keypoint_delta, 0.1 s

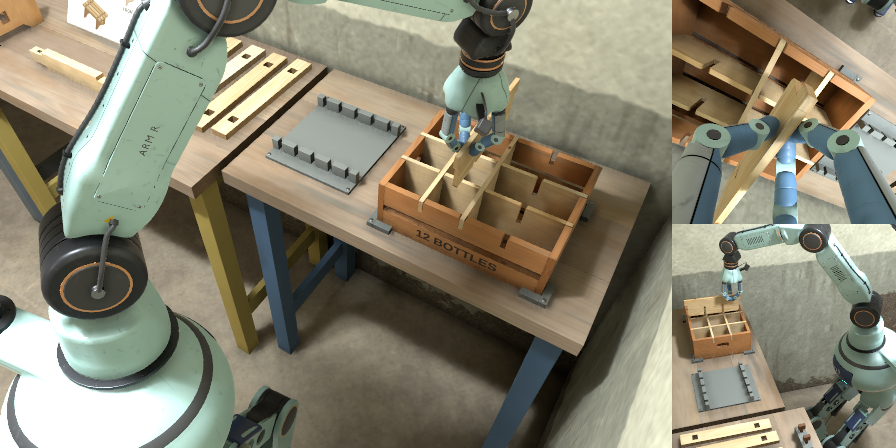R 192 609 682, 2 100 2, -84 0 55, 2, tips 0 -12 145, 4 5 144, -6 5 143. Base. Camera 822, -2 76 65, 100 3 0

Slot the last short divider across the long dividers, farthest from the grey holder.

R540501466522500488483500513t500526483i473481473m525483477
